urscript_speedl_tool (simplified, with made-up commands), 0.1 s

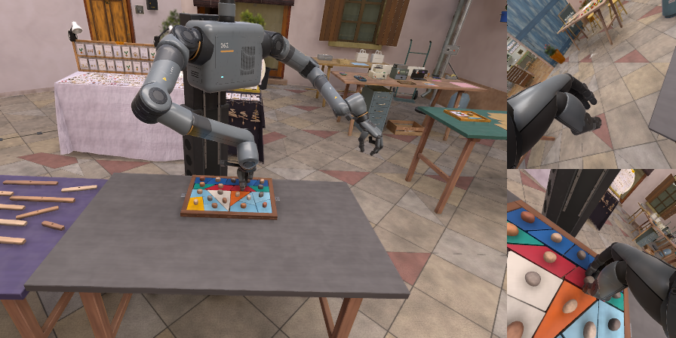R -6 639 994, 0 100 0, 4 0 100, 14, tips 17 31 124, 25 61 125, 6 61 125, -13 42 57. L 548 523 1156, 1 100 -1, -85 1 53, 27, tips 17 -25 123, 25 -68 125, 6 -69 125, -13 -40 67. Base. Camera 674, 3 49 87, 100 -6 0

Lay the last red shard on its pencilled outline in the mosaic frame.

right: speedl(in_tool([0.008, -0.022, -0.137, 0.00, 0.00, 0.13]), a=5)
right: rq_move(177)
right: set_thumb([0.000, -0.029, 0.000])
right: set_index([0.005, 0.033, -0.001])
right: set_middle([0.000, 0.034, 0.000])
right: set_ring([0.000, -0.005, 0.025])
left: speedl(in_tool([0.000, 0.000, 0.000, 0.00, 0.00, 0.00]), a=5)
left: rq_move(184)
left: set_thumb([0.000, 0.000, 0.000])
left: set_index([0.000, 0.000, 0.000])
left: set_middle([0.000, 0.000, 0.000])
left: set_ring([0.000, 0.000, 0.000])
set_base([0.000, 0.000, 0.00])
